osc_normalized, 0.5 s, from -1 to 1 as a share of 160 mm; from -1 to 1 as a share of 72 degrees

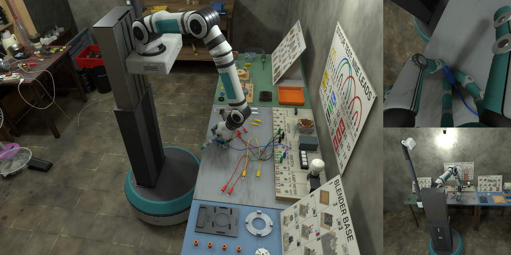R 416 -207 19, -42 20 -88, 80 -37 -47, 23, tips 0 -19 145, 101 -33 138, 12 16 145, -12 16 145, -107 -35 135. Base. Camera 557 -1238 1017, -19 73 -66, 98 20 -7

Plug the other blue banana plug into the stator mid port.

[0.013, -0.006, 0.010, 0.057, 0.123, -0.002, 0.69, 0.000, -0.004, 0.008, 0.020, -0.008, -0.011, -0.008, 0.003, 0.006, 0.000, 0.000, 0.000, 0.000, 0.000, 0.000, 0.000, 0.000, 0.000]
